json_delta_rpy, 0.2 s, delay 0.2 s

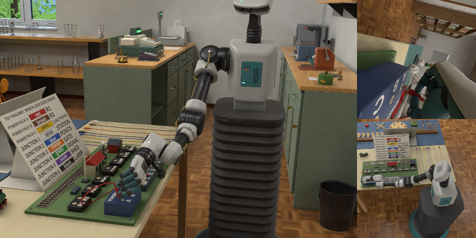R 750 -391 846, 50 -74 -45, 83 56 0, 1, tips 19 35 107, 19 55 107, 7 45 62, -10 43 55, -22 42 51. Base. Camera 1901 2 1416, -95 -16 -26, -18 98 2

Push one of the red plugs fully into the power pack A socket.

{"arm": {"position": {"x": -0.9, "y": 0.0, "z": -0.8}, "grip": 0.00, "thumb": {"thumb_x": -0.2, "thumb_y": 3.9, "thumb_z": -3.0}, "index": {"index_x": 1.0, "index_y": -2.5, "index_z": -1.8}, "ring": {"ring_x": 0.1, "ring_y": -0.3, "ring_z": 1.1}}}
